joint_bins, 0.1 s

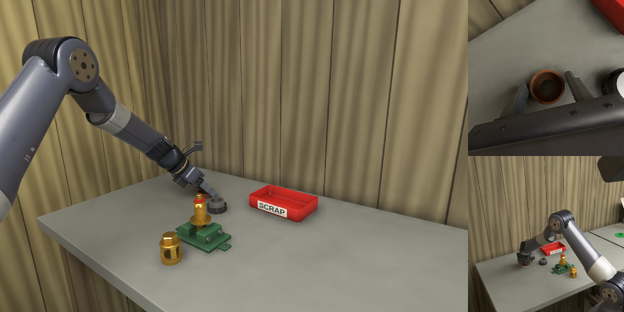R joints -3 54 70 -50 31 -107, 723 -56 21, 55 -37 -75, -54 -84 1, 67. Torso joints 446. Base. Camera -58 -477 374, 89 37 -27, 37 -93 -3

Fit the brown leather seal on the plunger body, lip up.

128 128 128 128 128 128 117 128 128 128 128
